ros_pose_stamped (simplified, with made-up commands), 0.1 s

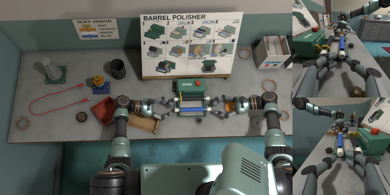R 461 -197 43, 0 96 -29, 100 0 0, 21, tips 0 -19 145, 12 18 146, -12 18 147. L 460 27 43, 0 -95 -30, -100 0 0, 21, tips 0 20 145, 12 -18 146, -12 -18 147. Base. Camera 46 140 1256, 37 0 -93, -2 -100 -1
right_pose: {position: {x: 0.4610, y: -0.1972, z: 0.0430}, orientation: {x: -0.569, y: -0.568, z: -0.420, w: 0.420}}
right_gripper: {position: 0.0206}
right_thumb: {thumb_x: 0.0000, thumb_y: -0.0195, thumb_z: 0.1454}
right_index: {index_x: 0.0115, index_y: 0.0181, index_z: 0.1464}
right_middle: {middle_x: -0.0115, middle_y: 0.0183, middle_z: 0.1469}
left_pose: {position: {x: 0.4601, y: 0.0267, z: 0.0428}, orientation: {x: 0.570, y: -0.571, z: 0.417, w: 0.419}}
left_gripper: {position: 0.0206}
left_thumb: {thumb_x: 0.0000, thumb_y: 0.0195, thumb_z: 0.1453}
left_index: {index_x: 0.0115, index_y: -0.0184, index_z: 0.1463}
left_middle: {middle_x: -0.0115, middle_y: -0.0179, middle_z: 0.1466}
base: {forward: 0.0000, left: 0.0000, turn_left: 0.000}

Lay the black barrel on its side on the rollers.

right_pose: {position: {x: 0.4621, y: -0.1997, z: 0.0508}, orientation: {x: -0.569, y: -0.568, z: -0.421, w: 0.420}}
right_gripper: {position: 0.0207}
right_thumb: {thumb_x: 0.0000, thumb_y: -0.0191, thumb_z: 0.1453}
right_index: {index_x: 0.0115, index_y: 0.0183, index_z: 0.1464}
right_middle: {middle_x: -0.0115, middle_y: 0.0181, middle_z: 0.1470}
left_pose: {position: {x: 0.4614, y: 0.0303, z: 0.0498}, orientation: {x: 0.570, y: -0.571, z: 0.417, w: 0.419}}
left_gripper: {position: 0.0208}
left_thumb: {thumb_x: 0.0000, thumb_y: 0.0200, thumb_z: 0.1455}
left_index: {index_x: 0.0115, index_y: -0.0183, index_z: 0.1467}
left_middle: {middle_x: -0.0115, middle_y: -0.0187, middle_z: 0.1460}
